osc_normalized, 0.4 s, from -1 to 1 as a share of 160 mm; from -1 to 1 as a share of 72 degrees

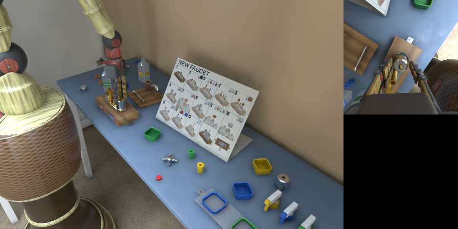R 417 -51 106, 0 0 -100, -88 -47 0, 49. Base. Camera -104 -1052 809, 52 62 -59, 77 -64 0

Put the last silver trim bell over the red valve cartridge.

[0.062, -0.201, 0.253, -0.002, 0.001, 0.059, 0.04, 0.000, 0.000, 0.000]
